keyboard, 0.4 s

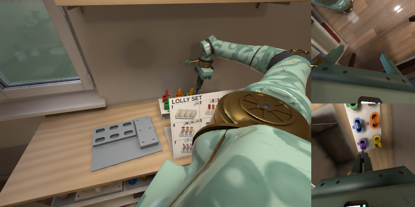R 241 400 579, 0 100 0, -12 0 99, 7. L -470 618 -274, 0 100 0, -58 0 -81, 110. Base. Head -54 43. Camera 1416, 0 68 73, 100 0 0

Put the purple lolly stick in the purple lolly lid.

R> a1 f8 s1 x7
